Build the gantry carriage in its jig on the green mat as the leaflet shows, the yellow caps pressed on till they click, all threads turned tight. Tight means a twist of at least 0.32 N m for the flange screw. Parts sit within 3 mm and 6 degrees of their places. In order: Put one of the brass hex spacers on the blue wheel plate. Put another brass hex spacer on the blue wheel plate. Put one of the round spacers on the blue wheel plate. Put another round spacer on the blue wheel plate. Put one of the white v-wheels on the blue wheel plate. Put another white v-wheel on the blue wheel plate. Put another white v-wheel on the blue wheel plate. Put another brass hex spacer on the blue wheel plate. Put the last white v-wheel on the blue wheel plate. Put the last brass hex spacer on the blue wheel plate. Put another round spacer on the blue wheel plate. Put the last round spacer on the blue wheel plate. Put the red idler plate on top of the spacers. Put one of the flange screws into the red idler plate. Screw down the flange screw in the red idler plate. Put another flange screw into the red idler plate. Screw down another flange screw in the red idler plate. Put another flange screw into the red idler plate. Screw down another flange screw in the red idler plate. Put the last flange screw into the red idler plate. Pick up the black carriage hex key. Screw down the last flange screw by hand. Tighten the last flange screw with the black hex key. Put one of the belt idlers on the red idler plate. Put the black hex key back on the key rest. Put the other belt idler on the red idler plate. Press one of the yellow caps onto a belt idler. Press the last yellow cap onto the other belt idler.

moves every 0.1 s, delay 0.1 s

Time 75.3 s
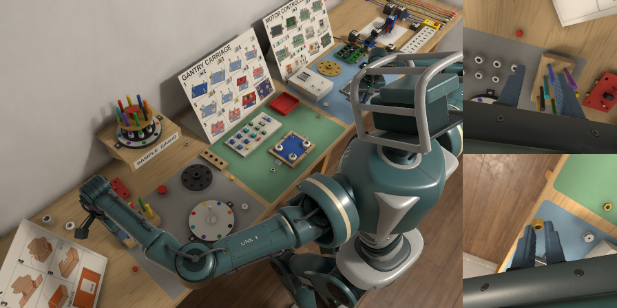C551 R626747509500600500400500502013e696688483 L418736368500600500425500566039e481689326

B506525479
B505524480
B505522481
B505520482
B504519484
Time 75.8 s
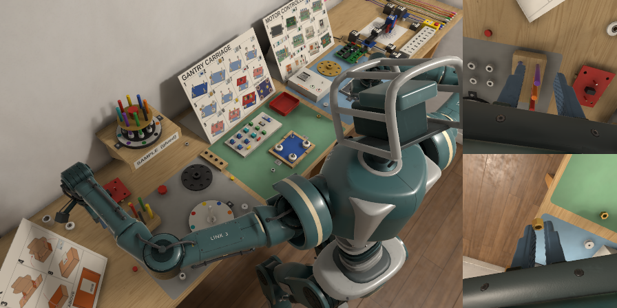C551 R623747502500600501401500511013e690688468 L404736379500600500431500572039e461689332

B503517485
B503515487
B503514488
B503513489
B503511491
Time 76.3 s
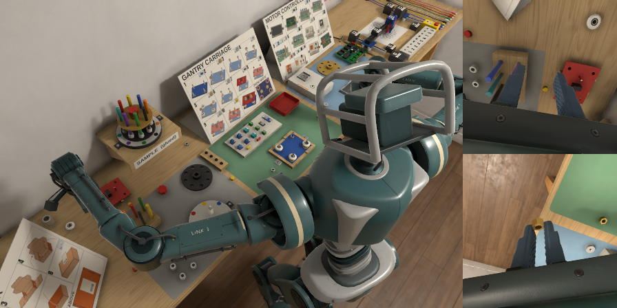C551 R621747497500600500401500516013e686688460 L396736386500600500435500576039e451689336

B502508493
B501506494
B501505496
B501503498
hold
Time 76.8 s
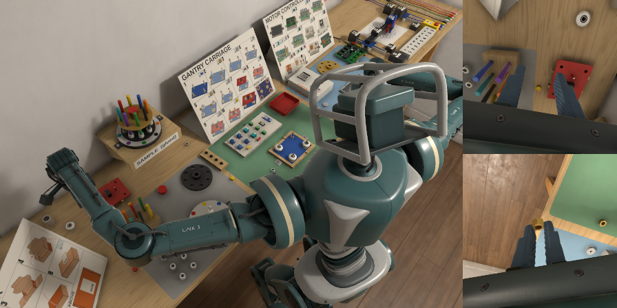C551 R620747496500600500402500518013e685688457 L393736389500600500436500577039e447689338

hold
hold
hold
hold
L489506508499501502500
L477514516497502504500
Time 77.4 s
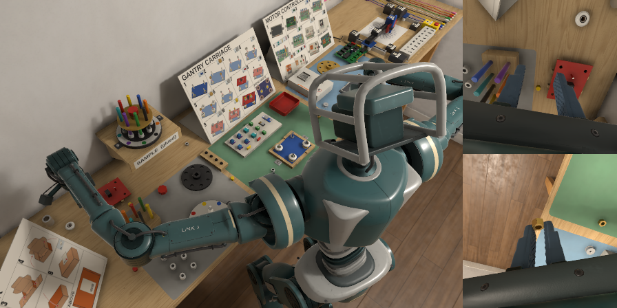C551 R620747496500600500402500518013e685688457 L392736389500600500436500577039e446689340

L469525522495503505500
L467532523495504506500
L476536517496504506500
L488534508497503504500
L495521502
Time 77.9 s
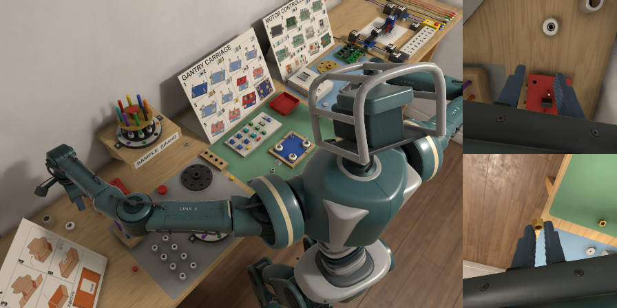C551 R620747496500600500402500518013e685688457 L378752399490599492441501581039e444693361

hold
L500500501500500501500
hold
hold
L491508493499508502500
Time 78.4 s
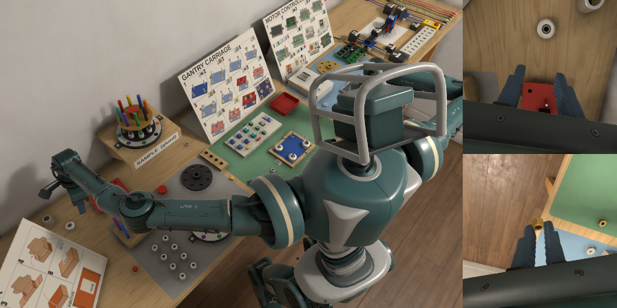C551 R620747496500600500402500518013e685688457 L377755400489599492442500581039e444693361

L482515486498516505500
L478520482497520506500
L478521483497520506500
L482523488498515505500
L488524494499508503500
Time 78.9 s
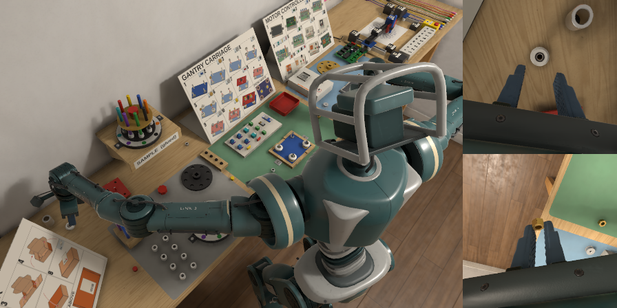C551 R620747496500600500402500518013e685688457 L367764392477597492468500595039e444698360

L493521498
L496516498
L498508499
hold
L499502500500500500500
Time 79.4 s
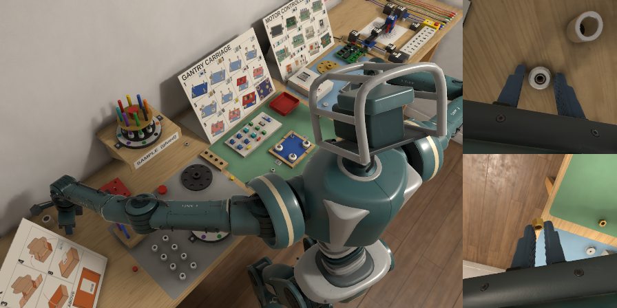C551 R620747496500600500402500518013e685688457 L364772390475597493473500596039e445702365

hold
R498500499 L500502500500500500461
R489500495
R477500490
R467499485
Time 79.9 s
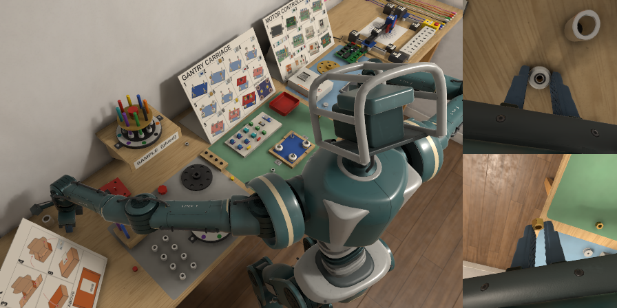C551 R615747494500600500402500518013e683687460 L364772391475597494473499596028e445702365

R463499483
R468500485
R477500489 L500500498
R488500494 L504489499
R496500498 L510476502e498480475
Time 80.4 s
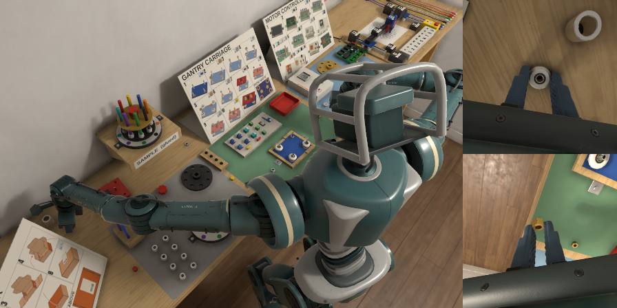C551 R601747487500600500402500518013e674685468 L365771391475597493473500596028e444701362

L522470506
L533473509
L540473511
L546470513
L549467514500499500500
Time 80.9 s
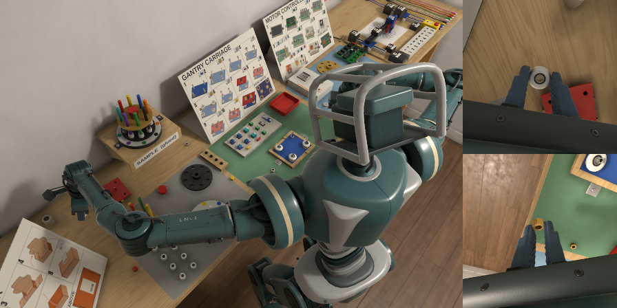C551 R601747487500600500402500518013e674685468 L384755396475597493473500596028e445692343

L549466514
L549467514
L550468515500500499500
L552471517
L553476519
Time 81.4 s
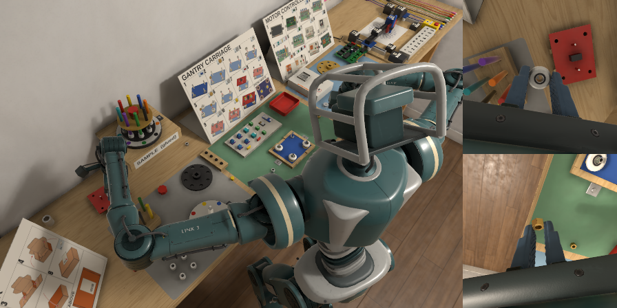C551 R601747487500600500402500518013e674685468 L412737404475597493473500596028e447690337

L554482523501500498500
L555488526501500497500e497493518
L555495528501500497500
L555501530501500496500
L555506530500500496500
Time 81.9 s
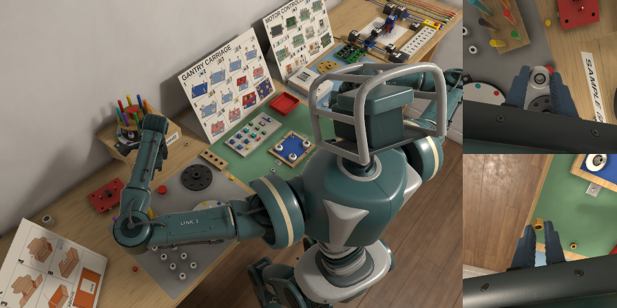C551 R601747487500600500402500518013e674685468 L442732419479598495473499596028e445688348

L554507531501501496500
L554507531502501496500e500495540
L554507531501500496500e503493545
L553507531501500496500
L554508531501500496500
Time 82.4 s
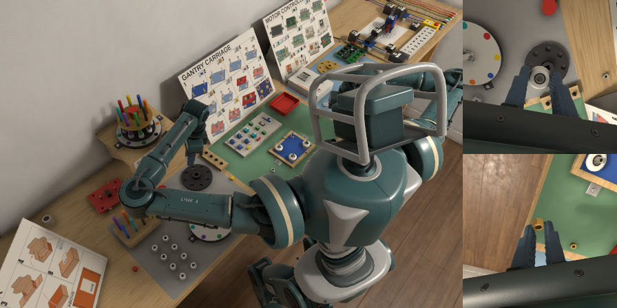C551 R601747487500600500402500518013e674685468 L471736436485599496473500596028e445685372

L554508530501500497500
L553507530502501497500
L553507530502501496500e521500547
L553507530501500496500e525499546
Re499498500 L553507530501500496500
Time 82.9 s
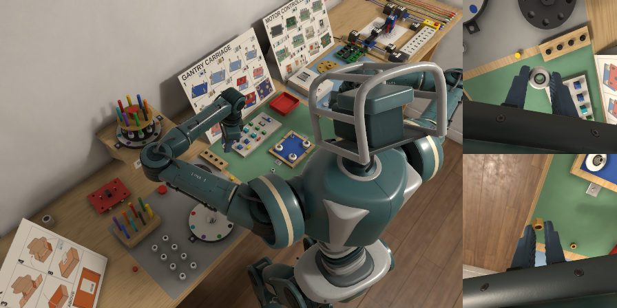C551 R601747487500600500402500518013e674685468 L501740453491600497474500597028e456686399

L553506531502501497500
L553507530502501497500
L553509530501500496500
L547509527501500496500
L537512521502501496500
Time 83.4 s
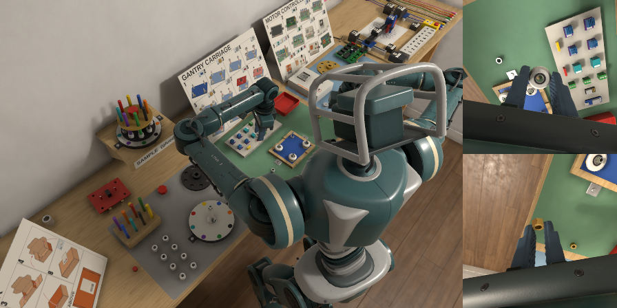C551 R601747487500600500402500518013e674684468 L527744468497600498474501597028e471689418

L523510513502501497500
L508504505
hold
hold
hold
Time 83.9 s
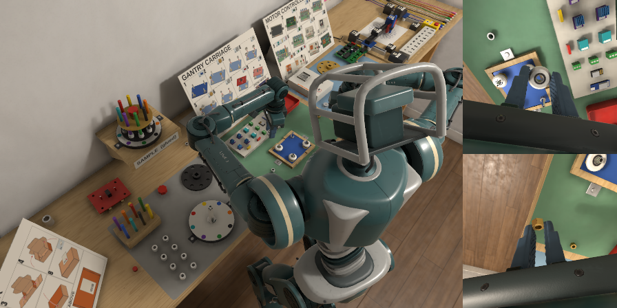C551 R601747487500600500402500518013e674684468 L536747473500600500475500597028e479692424

hold
B499499500
B495494497
B489486492
L502500500500500500500 B482479487
B478475485
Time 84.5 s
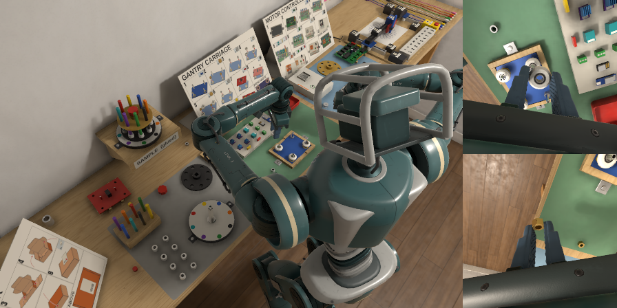C551 R610747484500600500402500520013e682684464 L544747472500600500477500597028e487692424

B477474485
B480477487
L499500500 B486484491
B494492496
hold
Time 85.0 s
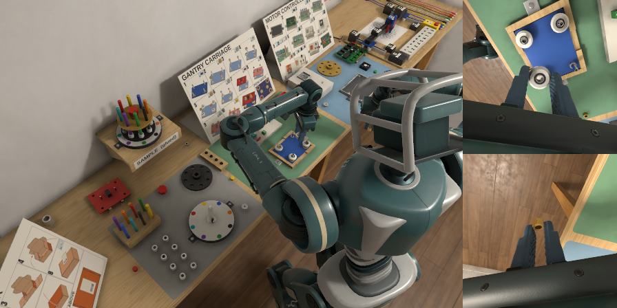C551 R629747479500600500403499524013e700684456 L563747469500600500481500598028e503692424

hold
L500500500
hold
hold
hold
L501505510499500504500
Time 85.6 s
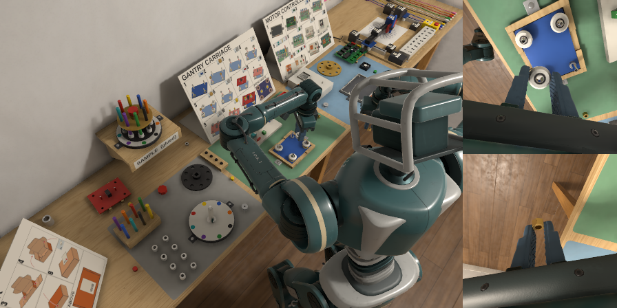C551 R628747479500600500403500524013e699684456 L562747469500600500481500598028e502692424

L503511522498500509500
L505515532498500513500
L506517536498500514500
L505514531498500512500
L503510523499500509500
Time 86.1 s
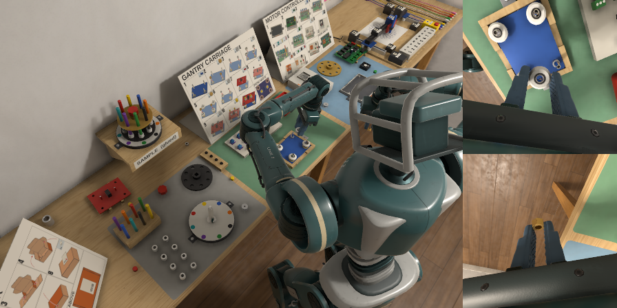C551 R628747479500600500403500524013e699684456 L564754484481598495481501598028e526693433

L501505512500500505500
hold
hold
hold
hold
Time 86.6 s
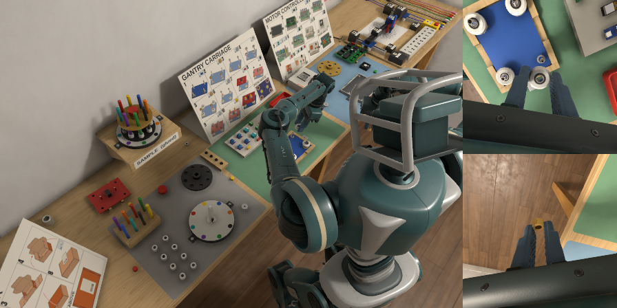C551 R628747479500600500403500524013e699684456 L564756488475597495481500598028e531694434

L491506499
L483512498
L487511498500500500500
L496507499
L501505500
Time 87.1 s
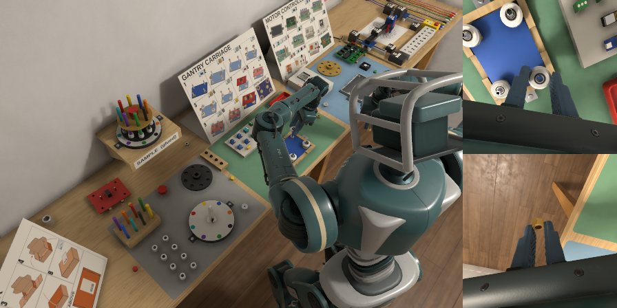C551 R628747479500600500403500524013e699684456 L560760488475597495481500598028e527696433

L501505500
L500505500
L500505500
hold
hold
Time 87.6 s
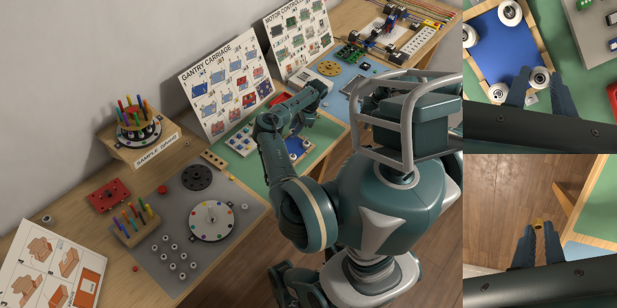C551 R628747479500600500403500524013e699684456 L560763488475597495481500598028e528698433

hold
hold
hold
L500499500
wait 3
L500506500
